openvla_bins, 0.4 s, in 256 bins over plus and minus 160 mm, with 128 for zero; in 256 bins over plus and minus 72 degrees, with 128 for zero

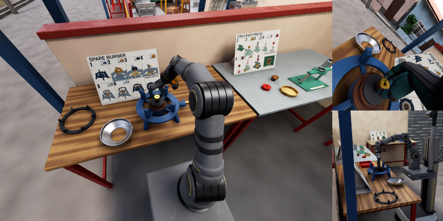R -51 -78 703, 1 64 77, -100 -3 4, 22, tips 13 21 104, 18 57 105, 3 55 105. Base. Camera 1457, 0 -64 -77

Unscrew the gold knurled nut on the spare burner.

129 128 128 128 96 89 21 128 128 128 128 128 129 128 128 128 128 128 128
